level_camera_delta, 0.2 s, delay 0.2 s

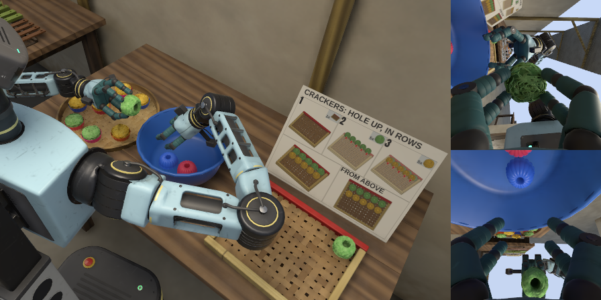R -111 744 705, -58 76 30, -45 0 -89, 54, tips 19 -35 131, 19 35 131, -19 35 131, -19 -35 131. L -238 677 752, 89 -8 -45, -8 -100 4, 38, tips 18 27 131, 19 -27 130, -19 -28 131, -19 28 131. Base. Camera 908, 5 75 66, 100 -6 0

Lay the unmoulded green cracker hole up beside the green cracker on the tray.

R464463507518500537501t500500500i500501500m500500500r500500500 L500500500500500500485t500493498i501511497m501513496r501486496 B500500500
